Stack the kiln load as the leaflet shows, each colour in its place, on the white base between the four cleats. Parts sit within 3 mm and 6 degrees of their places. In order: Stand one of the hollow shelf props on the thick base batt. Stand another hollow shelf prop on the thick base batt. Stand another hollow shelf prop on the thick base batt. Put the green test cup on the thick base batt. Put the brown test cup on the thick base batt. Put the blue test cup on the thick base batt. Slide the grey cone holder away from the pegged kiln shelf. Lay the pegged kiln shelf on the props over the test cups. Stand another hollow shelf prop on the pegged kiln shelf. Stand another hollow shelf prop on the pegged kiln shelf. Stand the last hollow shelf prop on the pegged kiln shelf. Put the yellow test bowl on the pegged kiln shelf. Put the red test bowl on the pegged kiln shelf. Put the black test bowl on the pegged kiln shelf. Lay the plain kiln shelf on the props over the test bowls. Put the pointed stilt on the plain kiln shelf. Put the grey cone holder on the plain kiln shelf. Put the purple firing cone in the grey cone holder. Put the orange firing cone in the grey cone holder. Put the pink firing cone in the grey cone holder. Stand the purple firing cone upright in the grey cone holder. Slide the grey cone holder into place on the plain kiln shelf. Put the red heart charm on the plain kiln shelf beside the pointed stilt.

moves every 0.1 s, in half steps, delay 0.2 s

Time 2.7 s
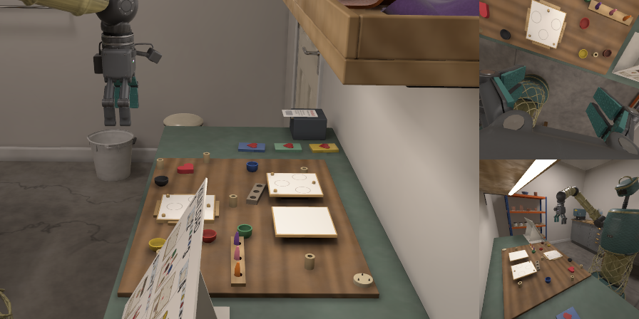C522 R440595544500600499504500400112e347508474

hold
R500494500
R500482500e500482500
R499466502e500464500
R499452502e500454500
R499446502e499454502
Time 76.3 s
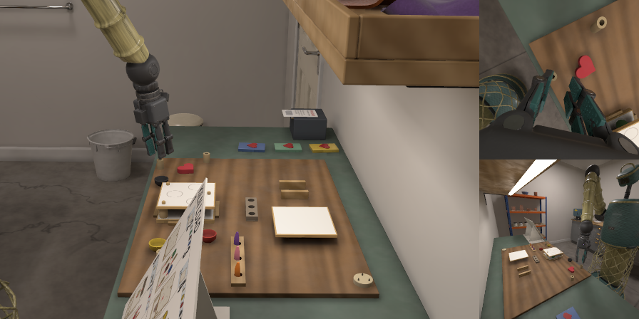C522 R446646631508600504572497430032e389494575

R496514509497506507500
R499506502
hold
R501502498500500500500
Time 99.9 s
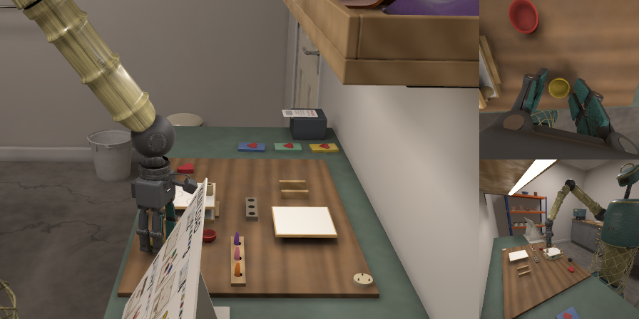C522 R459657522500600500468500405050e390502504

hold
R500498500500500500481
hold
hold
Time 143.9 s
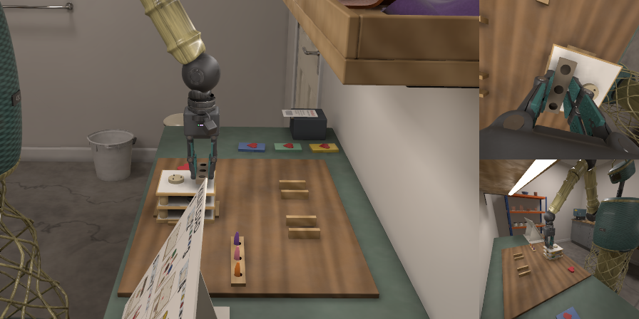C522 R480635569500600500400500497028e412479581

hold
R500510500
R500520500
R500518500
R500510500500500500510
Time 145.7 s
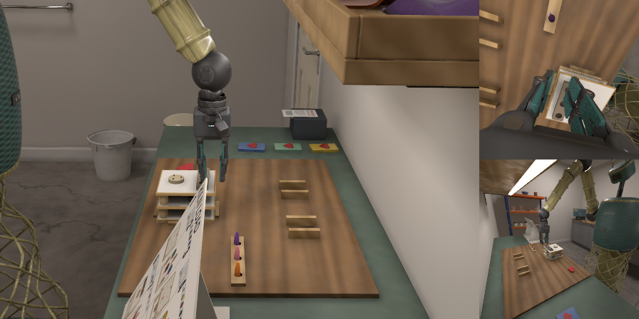C522 R490632552500600500400500497026e419481568

R543544422
R535558438
R519554467
R506536488
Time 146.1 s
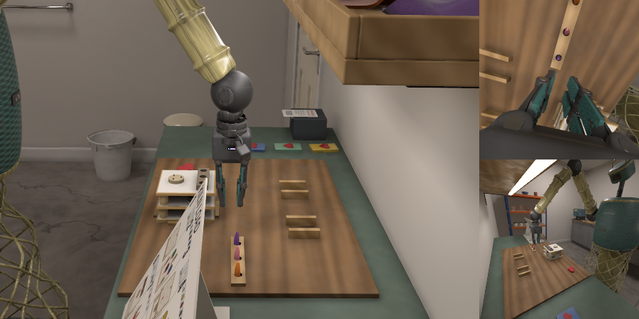C522 R499640533499600500400499497024e429490556

R500518500
R499508502
hold
hold
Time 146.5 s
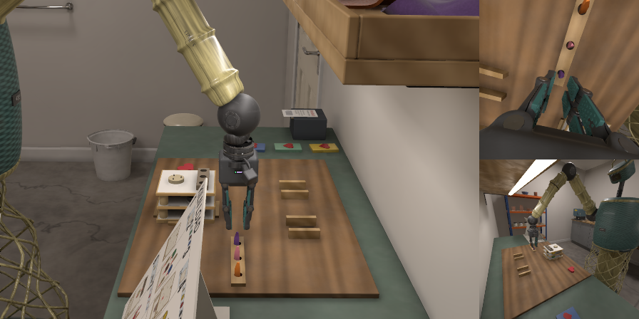C522 R501647530500600500400500497024e432493554

hold
hold
R499516502
R496532501
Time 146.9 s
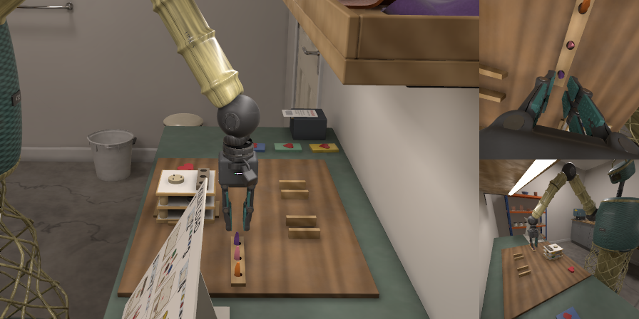C522 R501647530500600500400500497024e432493554

R498536500
R500530500
R499520502
R499508502
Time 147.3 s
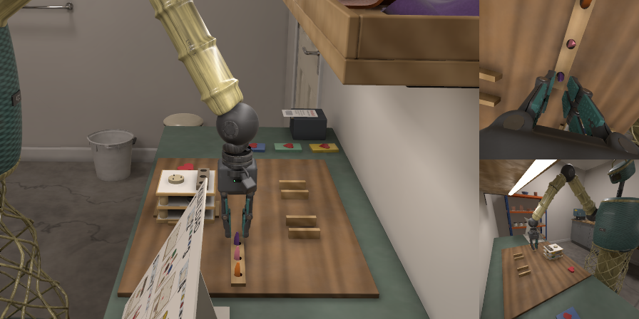C522 R501653531500600500400500496024e435496553

hold
R500500500500500500484
hold
hold
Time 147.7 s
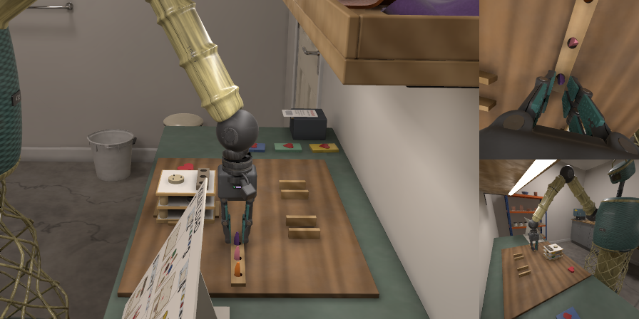C522 R501655531500600500400500496024e436498553

R498500500500500500497
hold
hold
hold
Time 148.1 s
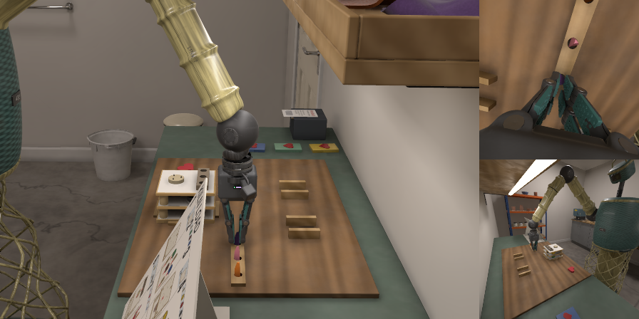C522 R501655531500600500400500496010e436498553

R500476502
R497450507e474464502
R487424522e459446516
R474416539
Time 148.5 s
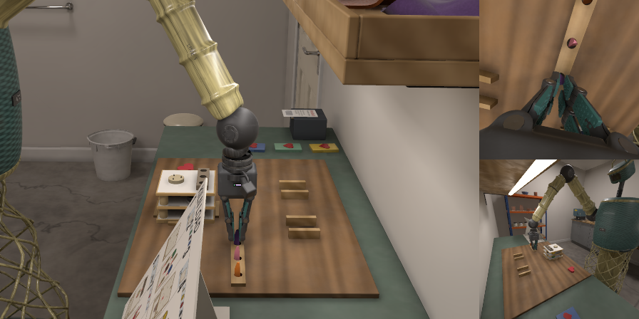C522 R501651531500600500400500497010e433495553

R463424562
R454440576500500502500
R448454584
R446462587
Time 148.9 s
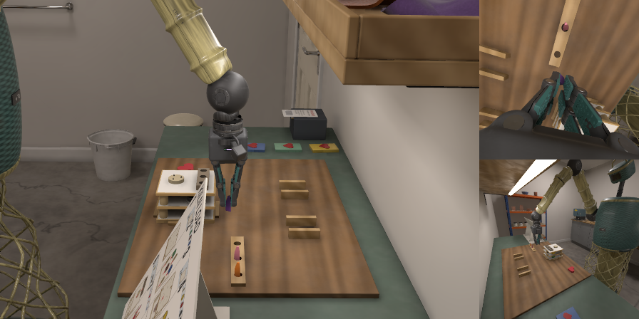C522 R493635543500600500400500496010e421482563

R449470582500500502500
R455478572
R468492549
R484504526500502502500
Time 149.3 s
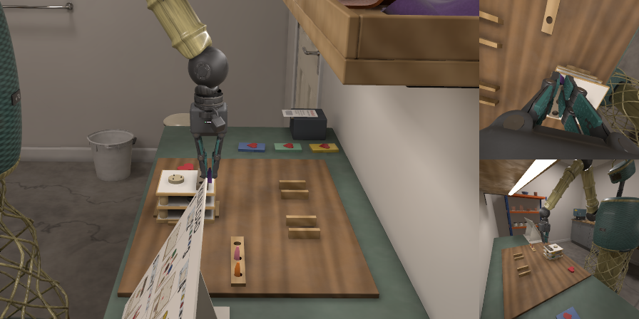C522 R482628560500600500400500496010e410475576

R495510512
R499508504
R500504502
R500502500
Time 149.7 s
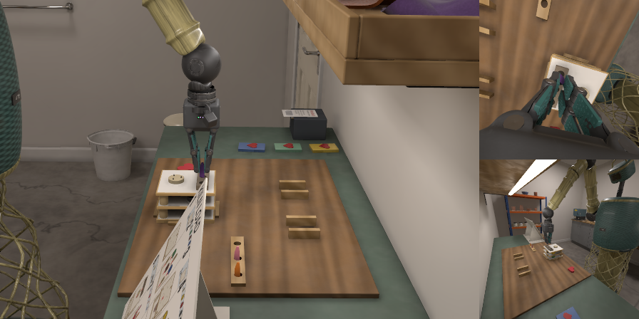C522 R480629564499600500400499497010e410475578

hold
hold
hold
R498510500500500502500
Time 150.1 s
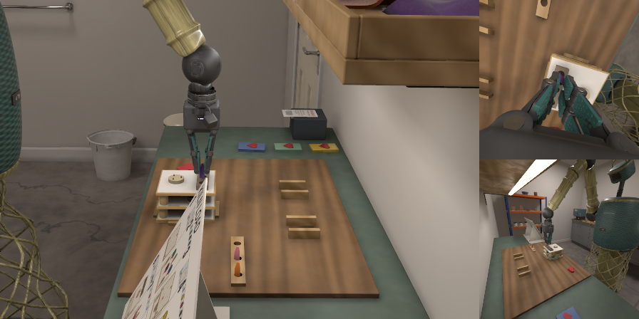C522 R480630564499600500400499497010e410475578

R498522500
R500526500
R500522500
R500512500
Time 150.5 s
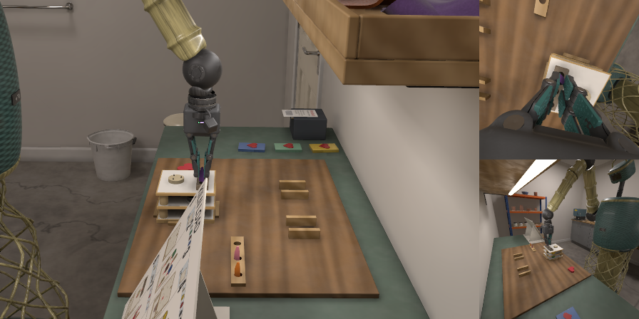C522 R480633564498600500400498497010e412477578

R500506500500500500511
hold
hold
hold
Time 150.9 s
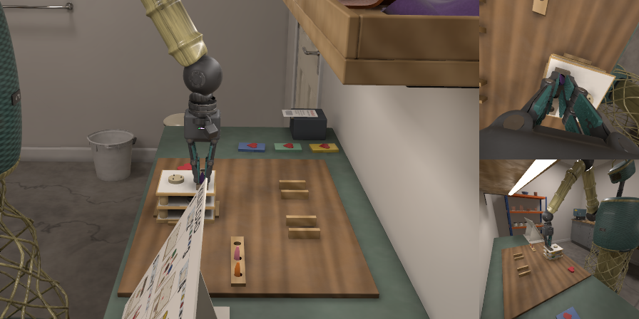C522 R480635563498600500400498497021e414479578

hold
hold
R500476498500500500503
R502454491
R512446462500498500500
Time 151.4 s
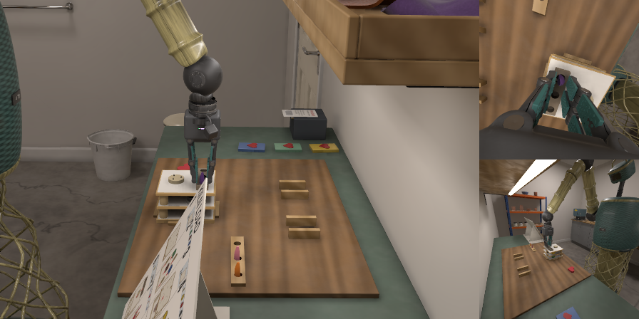C522 R480634563497600500400497497024e413478578

R521458431
R532488408500498500500
R534520402
R534534400500498498500
